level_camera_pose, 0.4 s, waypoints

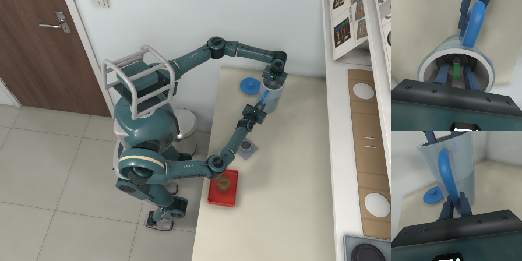R 336 1434 998, 51 31 80, 84 0 -54, 16. L 384 1383 1073, 0 100 0, -86 0 51, 34. Base. Camera 1548, 0 86 51, 100 0 0
R584858499551531580584500446016 L596846518500600500414500551034 B500500500

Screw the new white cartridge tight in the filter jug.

R584859499551531580584500446000 L596846518500600500409500541000
